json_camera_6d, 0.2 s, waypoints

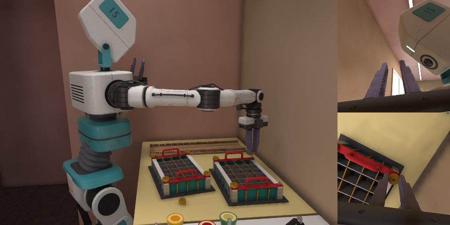R 384 180 1182, 3 98 21, 92 -11 38, 25. L -144 -245 1239, 25 -61 -76, -96 -5 -27, 30. Base. Camera 1347, -3 -98 -21
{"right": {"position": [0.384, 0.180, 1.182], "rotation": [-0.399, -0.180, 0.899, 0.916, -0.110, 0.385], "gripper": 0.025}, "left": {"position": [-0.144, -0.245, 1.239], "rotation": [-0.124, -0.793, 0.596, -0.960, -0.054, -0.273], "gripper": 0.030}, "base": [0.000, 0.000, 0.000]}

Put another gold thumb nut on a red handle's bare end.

{"right": {"position": [0.385, 0.180, 1.183], "rotation": [-0.398, -0.180, 0.900, 0.917, -0.110, 0.384], "gripper": 0.000}, "left": {"position": [-0.144, -0.245, 1.239], "rotation": [-0.124, -0.793, 0.596, -0.961, -0.054, -0.273], "gripper": 0.030}, "base": [0.000, 0.000, 0.000]}
